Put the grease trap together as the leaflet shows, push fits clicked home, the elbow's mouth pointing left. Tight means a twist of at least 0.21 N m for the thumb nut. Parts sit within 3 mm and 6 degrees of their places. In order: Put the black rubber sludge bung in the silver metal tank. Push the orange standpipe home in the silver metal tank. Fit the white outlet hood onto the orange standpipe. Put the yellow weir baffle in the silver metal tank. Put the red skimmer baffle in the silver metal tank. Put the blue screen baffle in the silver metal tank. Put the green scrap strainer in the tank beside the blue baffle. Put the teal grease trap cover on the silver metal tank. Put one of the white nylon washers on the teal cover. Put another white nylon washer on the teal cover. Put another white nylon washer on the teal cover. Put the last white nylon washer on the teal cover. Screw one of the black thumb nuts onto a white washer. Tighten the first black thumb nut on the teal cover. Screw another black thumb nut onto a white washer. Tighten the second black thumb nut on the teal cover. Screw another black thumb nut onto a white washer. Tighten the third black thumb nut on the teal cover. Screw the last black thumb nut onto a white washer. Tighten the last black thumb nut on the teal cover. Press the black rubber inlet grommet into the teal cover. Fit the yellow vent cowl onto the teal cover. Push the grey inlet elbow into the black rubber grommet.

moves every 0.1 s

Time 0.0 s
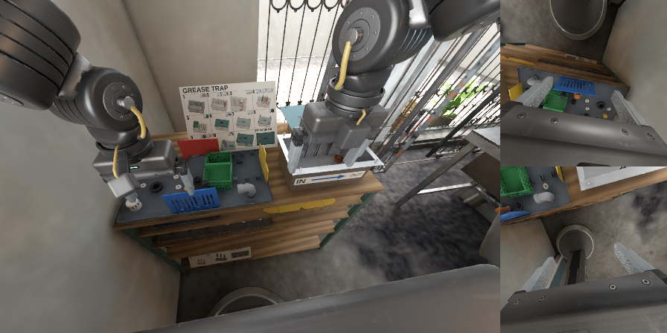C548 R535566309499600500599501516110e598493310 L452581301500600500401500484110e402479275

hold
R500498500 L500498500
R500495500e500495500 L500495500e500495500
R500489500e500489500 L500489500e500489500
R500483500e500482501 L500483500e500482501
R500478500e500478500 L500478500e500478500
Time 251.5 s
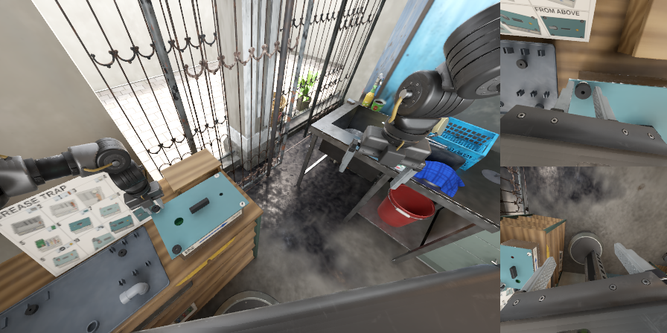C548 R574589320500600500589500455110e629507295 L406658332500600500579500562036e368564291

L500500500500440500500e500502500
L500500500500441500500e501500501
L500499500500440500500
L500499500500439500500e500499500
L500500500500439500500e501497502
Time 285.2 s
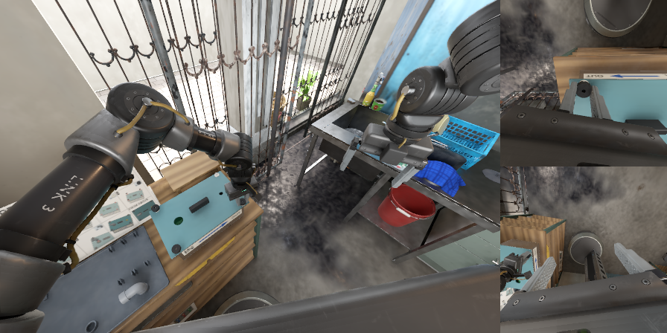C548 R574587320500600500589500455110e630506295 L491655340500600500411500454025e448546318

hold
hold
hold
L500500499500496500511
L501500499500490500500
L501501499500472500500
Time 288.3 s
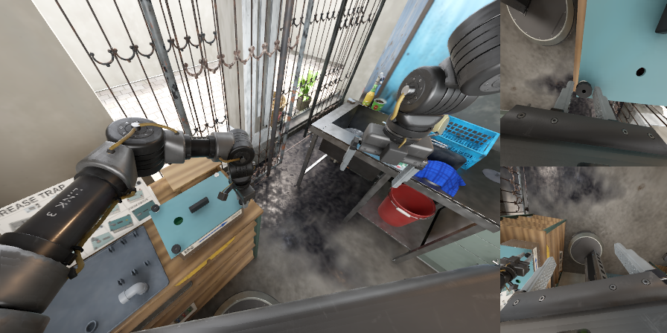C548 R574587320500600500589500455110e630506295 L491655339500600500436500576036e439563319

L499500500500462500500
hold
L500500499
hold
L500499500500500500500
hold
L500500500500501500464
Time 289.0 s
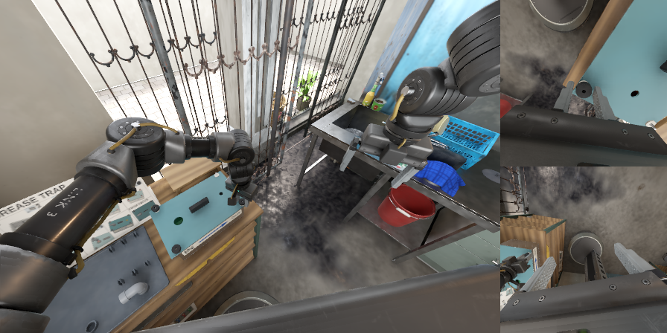C548 R574588320500600500589500455110e629506295 L491656340500600500414500551036e440563319

L500500499500505500500
L500500499500517500500
L500500499500537500500e504487501
L500500499500552500500
L500500499500559500500
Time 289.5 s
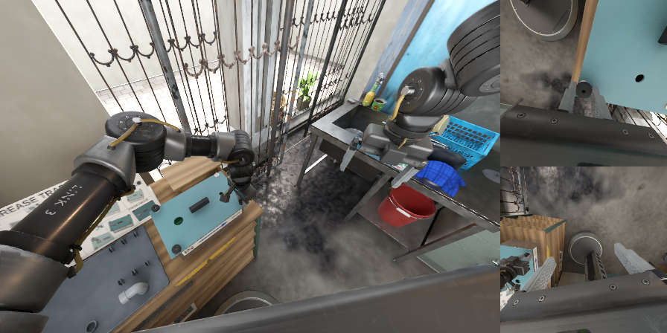C548 R574587320500600500589500455110e630506295 L491656340500600500442500581027e441559319

L500500499500561500500
L500500499500561500500
L500500499500561500500e509482499
L500500499500560500500
L500500499500560500500e505492499
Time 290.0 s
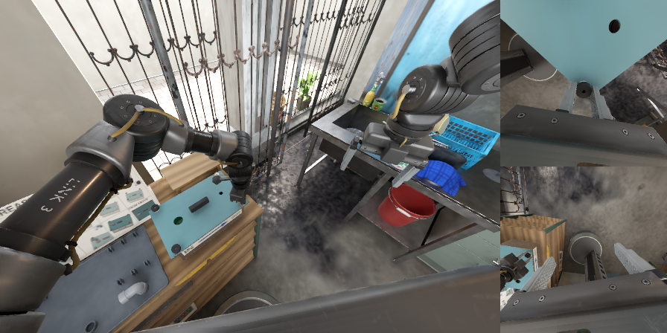C548 R574586320500600500589500455110e630506295 L491655340500600500537500593027e444550319

L500500499500561500500e501498500
L500500499500560500500e500501500
L500500499500561500500e501500500
L500500499500560500500e500501500
Re501500500 L500500499500561500500e500502500
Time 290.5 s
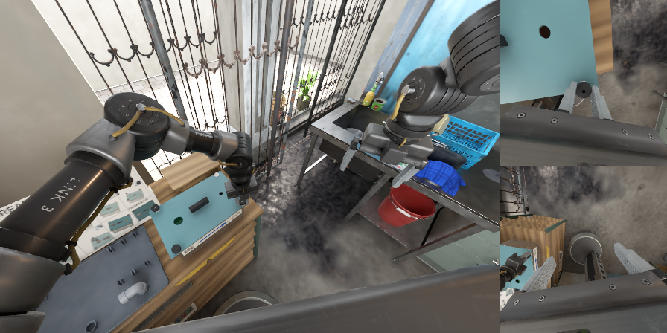C548 R574587320500600500589500455110e630506295 L491655339500600500598500519027e444550319

L500500499500560500500e500501500
L500500499500560500500e501500500
Re500499500 L500500499501560500500e501501500
L501500499501561500500e500501500
L501500499501561500500e501502499
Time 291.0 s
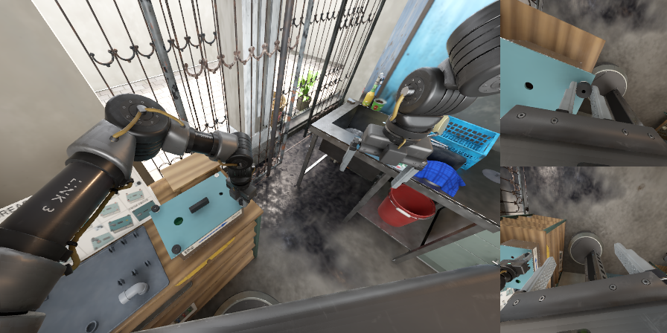C548 R574588320500600500589500455110e630506295 L491656339500600500569500427027e444551319

L501500499500560500500
L501500499500561500500e502498500
L501500499500561500500e499502501
L501500499500560500500e498503501
L501500499500560500500e501501500
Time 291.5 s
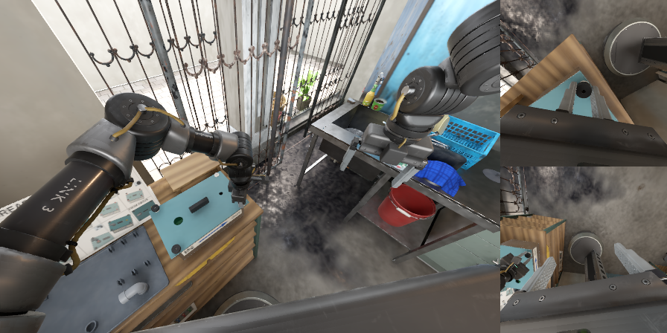C548 R574587320500600500589500455110e630506295 L491656339500600500476500403027e445550319

L501500499500561500500
L501500499500560500500
L501500499500548500500
L501500499500527500500
hold
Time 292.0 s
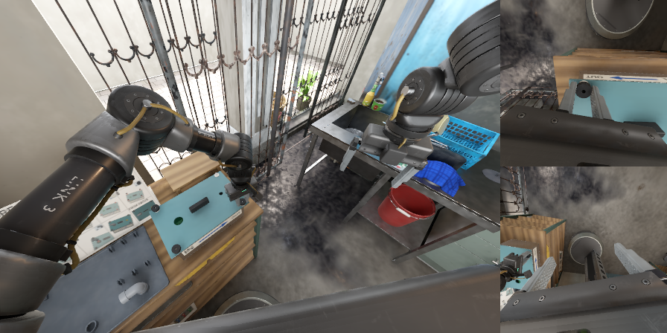C548 R574587320500600500589500455110e629506295 L491656340500600500412500453027e447547319

hold
hold
L500500499500496500510
L501500499500490500509
L501500499500472500500
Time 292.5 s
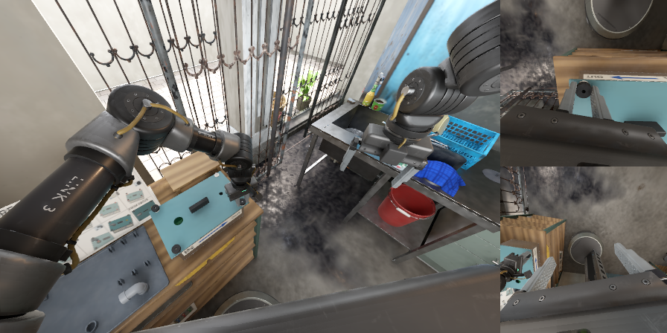C548 R574587320500600500589500455110e629506295 L491656339500600500414499450030e447547319

L500500500501453500500
L499500501500441500500
L499500500500439499500
L499500500500438499500
L499500500500438500500
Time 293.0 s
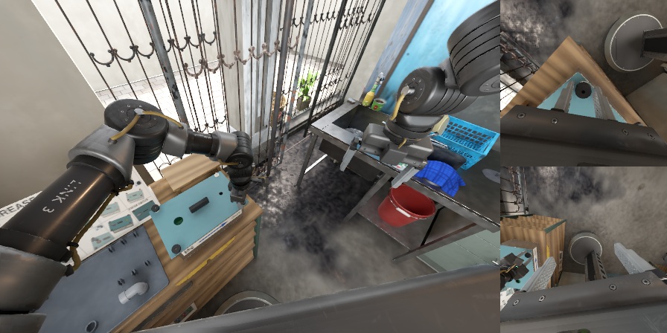C548 R574587320500600500589500455110e630506295 L491656339501600500485500401036e442554319

L500500500500439501500
L501500500500439500500
L500500500500439500500
L499500500500438500500
L499500500500438500500e499508500
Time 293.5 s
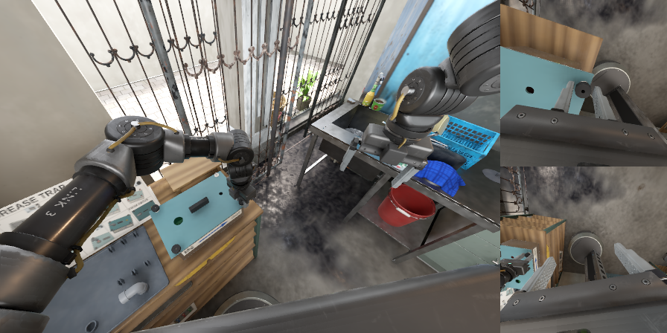C548 R574587320500600500589500455110e629506295 L491656339500600500577500436036e439563319

L500500500500439500500e500502500
L500500500500438500500e500499500
L501500499500438500500e501499500
L500500500500438500500e501500500
L500500500500439500500e501498500
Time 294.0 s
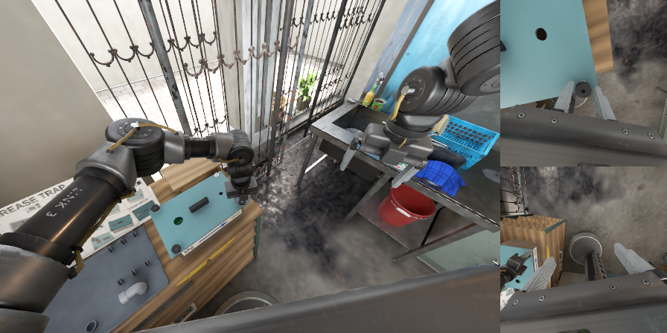C548 R574587320500600500589500455110e629506295 L491656339500600500594500533036e439563319

L499500500500439500500
L500500499500439500500e501500500
L500500499499438500500e501500500
L500499500500438500500e501497500
L500500500500438500500e501500500
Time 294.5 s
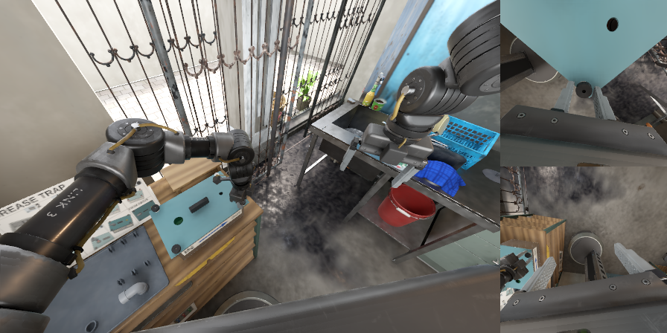C548 R574587320500600500589500455110e629506295 L491656339500600500521500598036e439563319

L500500500500439500500e501500500
L500501500500439499500e499499500
L500500500500439499500e498500500
L499499500500439500500e499499500
L500499499499442500500
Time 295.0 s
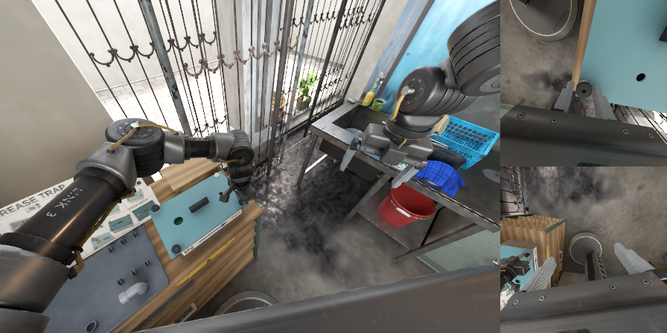C548 R574587320500600500589500455110e630506295 L491656340500600500428500570036e439563319

L500500499499460500500
L500500500
hold
hold
hold
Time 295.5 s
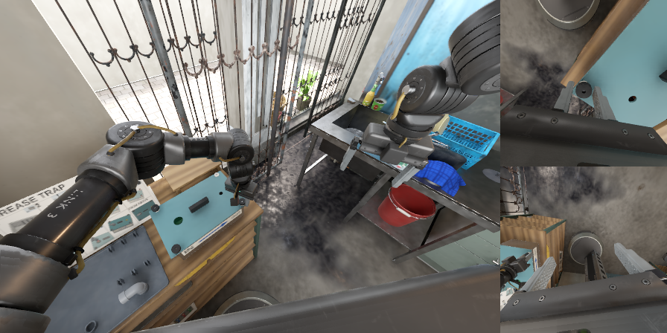C548 R574587320500600500589500455110e630506295 L491655339500600500409500541036e439565319

L500500500501503500464
L500500500501509500500
L500500500500527500500e504490501
L501500499500546500500
L500500499500558500500
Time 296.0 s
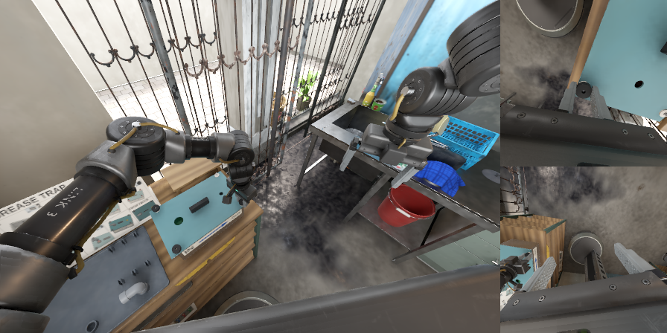C548 R574588320500600500589500455110e630506295 L491656340500600500433500575027e440562319

L500500499500561500500
L500500499500562500500e506482501
L500500499500561500500
L501500499500561500500
L501500499500561501500
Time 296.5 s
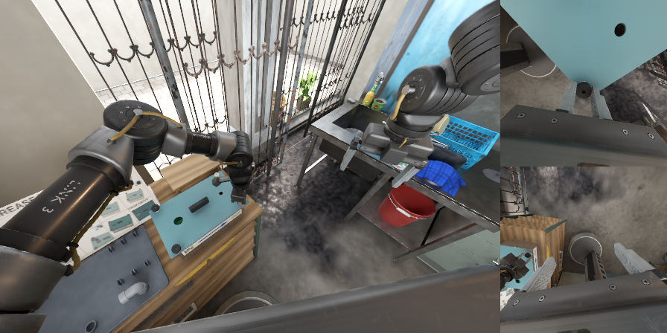C548 R574587320500600500589500455110e630506295 L491656340500600500529500596027e442554319

L500500499500561501500
Re500499500 L500500499500561500500e505492499
L500500499500561500500e501497500
L500500499500561500500e499503500
L500500499500562500500e501500500
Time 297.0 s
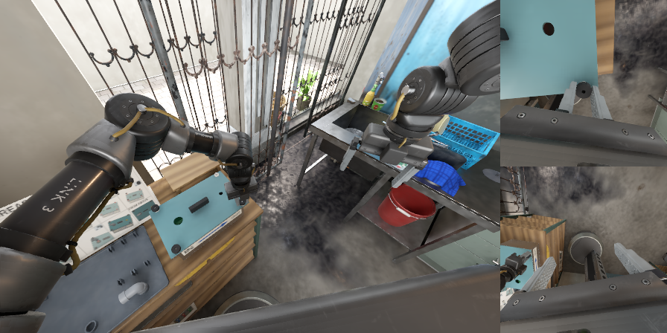C548 R574588320500600500589500455110e629507295 L491656339500600500597500526027e444551319

Re500499500 L500500499500561500500e501500500
L500500499500561500500e499501501
L500500499500561500500e499500501
L500500499500562500500e501499500
L500500499500562500500e499502501
